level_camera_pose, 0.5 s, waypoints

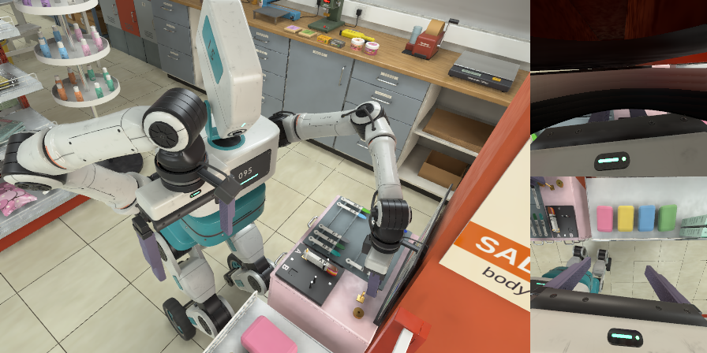R -94 478 338, 0 100 0, -72 0 -69, 128. L 326 759 439, 12 99 -7, -53 0 -85, 31. Base. Camera 785, 4 67 74, 100 -6 0
R476620335500600500428500431128 L582690360512599493447500415031 B500500500

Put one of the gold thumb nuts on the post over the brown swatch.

L582692360507600495440500420031
